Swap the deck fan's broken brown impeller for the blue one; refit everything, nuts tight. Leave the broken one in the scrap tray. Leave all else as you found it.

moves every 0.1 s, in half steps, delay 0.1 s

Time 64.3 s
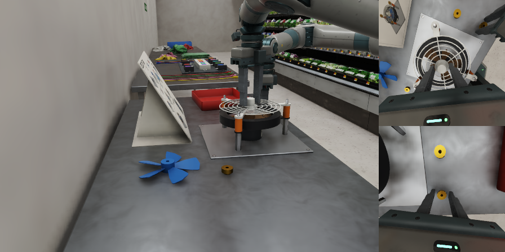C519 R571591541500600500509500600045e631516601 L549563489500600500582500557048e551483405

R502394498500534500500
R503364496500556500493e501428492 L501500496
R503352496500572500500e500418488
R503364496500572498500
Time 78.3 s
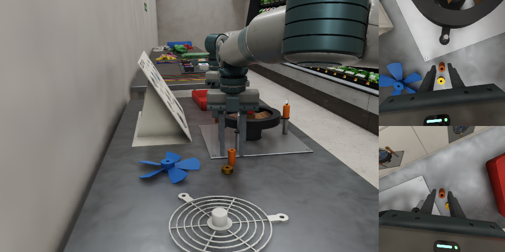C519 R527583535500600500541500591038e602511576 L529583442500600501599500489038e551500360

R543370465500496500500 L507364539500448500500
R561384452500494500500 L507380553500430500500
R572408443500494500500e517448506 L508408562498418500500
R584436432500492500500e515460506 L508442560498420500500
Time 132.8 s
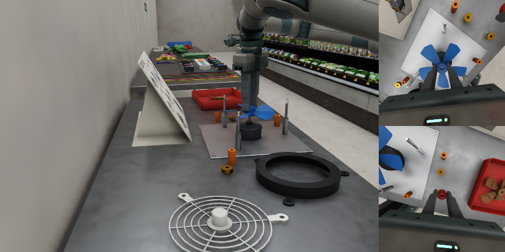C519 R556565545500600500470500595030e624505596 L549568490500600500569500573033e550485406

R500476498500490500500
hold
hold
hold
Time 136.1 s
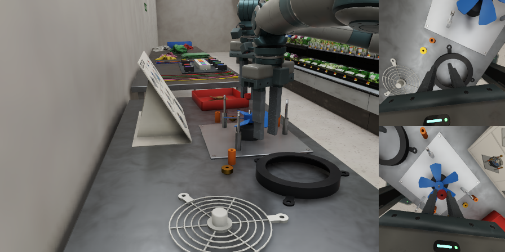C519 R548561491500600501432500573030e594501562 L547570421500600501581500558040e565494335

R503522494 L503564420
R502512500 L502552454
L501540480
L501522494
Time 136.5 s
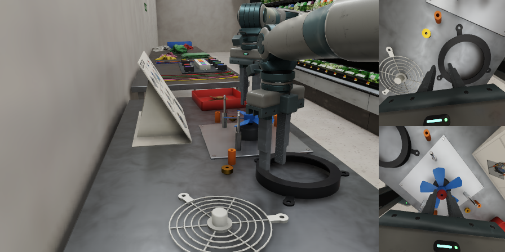C519 R548565489500600500431500572030e593503561 L547581408500600500583500555040e570501326

hold
hold
hold
hold
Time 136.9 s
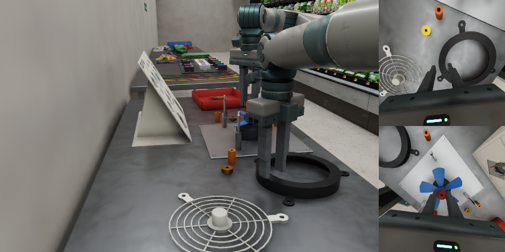C519 R548565489500600500431500572030e593503561 L547583407500600500583500555040e569502326

hold
R502498502
R503498504 L503498504
hold
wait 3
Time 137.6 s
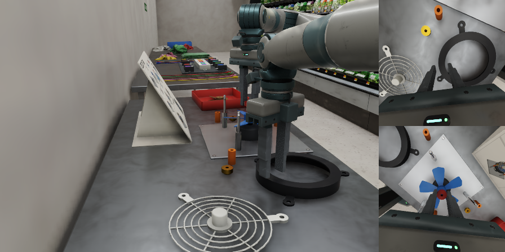C519 R548565489500600500431500572030e593503562 L547583408500600500583500555040e569502327

R504504503 L504512503
R506508501 L504524503
R506514503 L504532503500502500500
R504516501 L502530502
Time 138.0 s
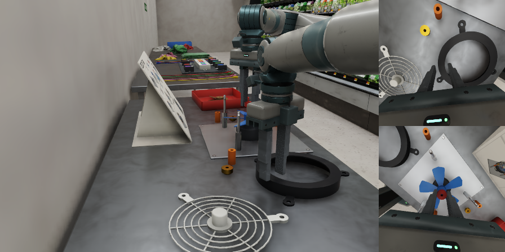C519 R548566490500600500431500572030e593504562 L548586408500600500583500555040e569504327

R502514500 L502524502
R502512500 L504516503
L502508502
hold
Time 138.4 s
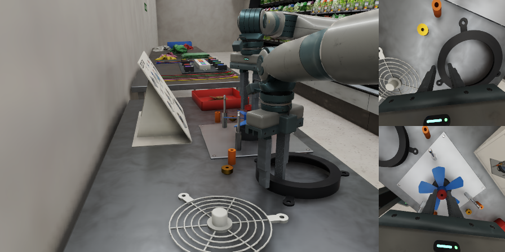C519 R548569489500600500431500572030e593505562 L548590408500600500584500555040e568505327

hold
hold
L502498500500500502460
hold
hold
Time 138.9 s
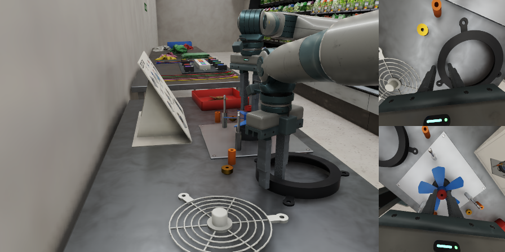C519 R548569489500600500431500572030e593505562 L547590408500600500584500555023e568505327

L504498501500500500500
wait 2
R502502502 L502476500e502486500
R502504502 L502450500e506472499
R504506503 L502406502
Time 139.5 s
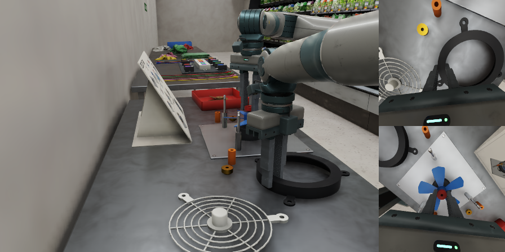C519 R548569489500600500431500572030e593506562 L548588408500600500584500555023e569504327

R504508503500506500500 L502370502
R502506502500546500500 L502350502
R502502502500592500500 L504348503e518434502
R501502504500628500500 L504372503
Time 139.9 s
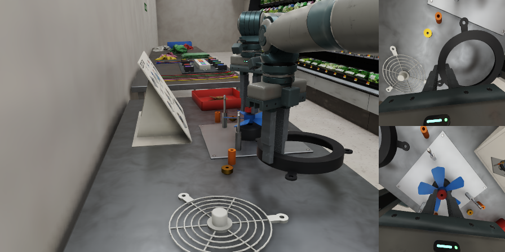C519 R549570489500600500440500580029e593506562 L547568408499600500584500555023e572495326

R501502504500644500500 L504402503498502500500
R501502504500648500500e501482496 L502440500
R503500504500650500500
R503500504500652500500 L502488500500500500500
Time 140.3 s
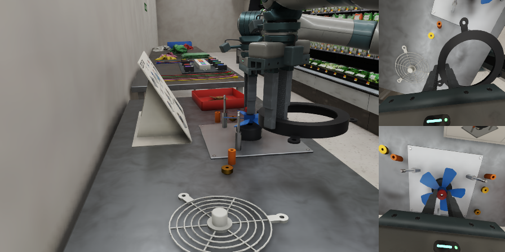C519 R548570489500600500515500599029e593503562 L548553408499600499584501554023e573489327

R504500503500652500500
R504500503500652500500
R504500503500650500500e503480496
R504500503500650500500
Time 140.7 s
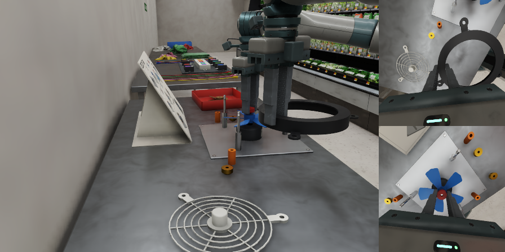C519 R549570490500600500584500554029e594500562 L548553408499600500584501554023e573489327

R504500503500650502500
R504500503500650502500
R504500503500650502500e503476494
R504500503500650502500
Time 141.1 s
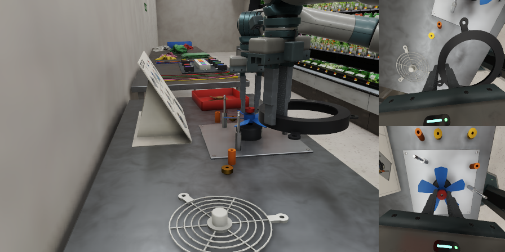C519 R549570490500600500596500472029e595496561 L548553408499600500584501554023e573489327

R504500503500650500500
R502500502500650500500e503472490
R502498502500650500500
R502498502500650500500
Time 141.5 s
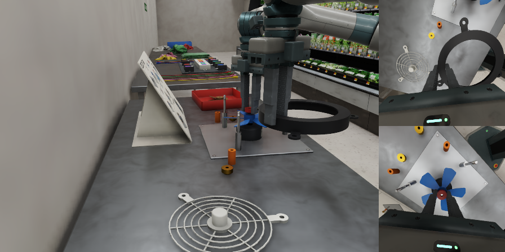C519 R549570490500600500543500410029e595491560 L548553408499600500584501554023e573489327

R502498502500650500500
R502498502500650500500
R502498502500650500500e502466482
R502498502502650500500
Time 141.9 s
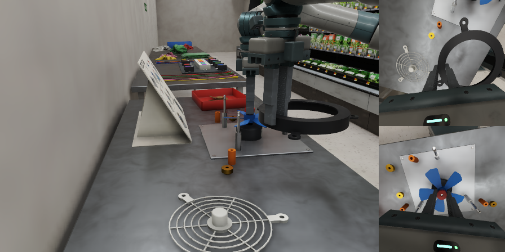C519 R549570489500600500460500408029e596486559 L548553408499600500584501554023e573489327

R502498502502652500500
R502498502502654500500
R502498502500656500500
R502498502500652500500
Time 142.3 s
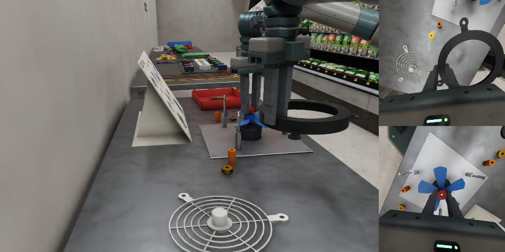C519 R549570489500600500404500471029e597480556 L548553408499600500584501554023e573489327

R502498502500612500500
R502498502500564500500
hold
hold
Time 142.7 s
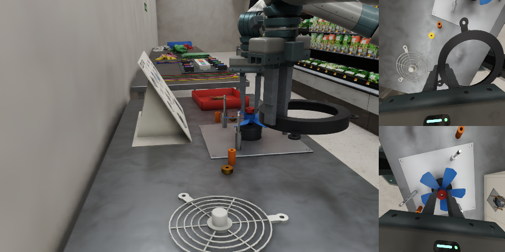C519 R549570489500600500404500529029e598476554 L548553408499600500584501554023e573489327

hold
hold
R502498502500500500512
hold
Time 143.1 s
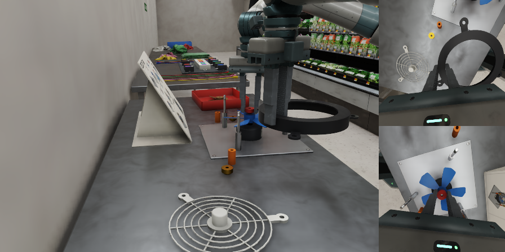C519 R549570489500600500405500531030e598476554 L548553408499600500584501554023e573489327

hold
hold
R504498501500478500535
R504498501500434500500e494516503
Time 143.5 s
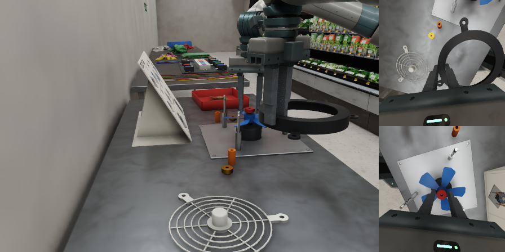C519 R548570489500600500405500530056e598476554 L548553408499600500584501554023e573489327

R504498503500390500500
R504498501500364500500
R504498503500354500500
R504498503500350500500
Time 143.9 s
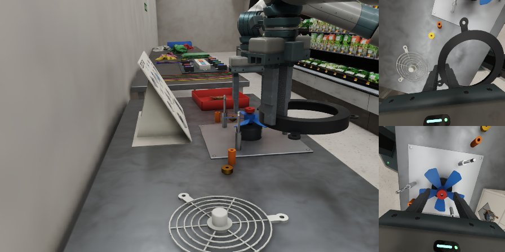C519 R549570489500600500404500472076e597481556 L548553408499600500584501554023e573489327

R504498503500350500500
R502498500500350500500
R502498500500350502500e493534509
R502498502500350500500
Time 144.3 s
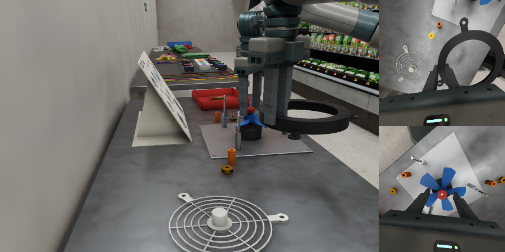C519 R549570490500600500458500409076e596488559 L548553408499600500584501554023e573489327

R504498503500348500500
R504498503500348500500
R504500503500348500500e495532509
R502500502500350500500
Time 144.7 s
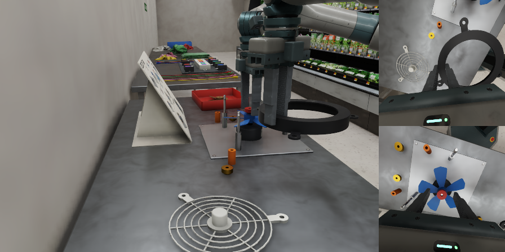C519 R549570490500600500541500409076e595493560 L548553408499600500584501554023e573489327

R502500502500350500500
R502498502500350500500
R502498502500350500500e496526503
R502498500500350500500
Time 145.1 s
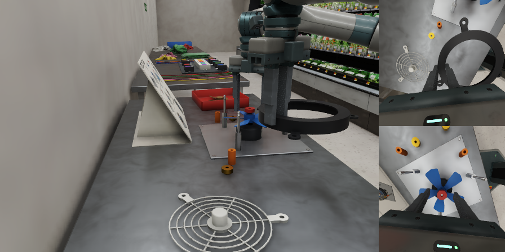C519 R549570490500600500596500471076e594497562 L548553408499600500584501554023e573489327

R500498500500348500500
R502498500500348500500
R502498500500348500500e494522499
R502498500500350500500
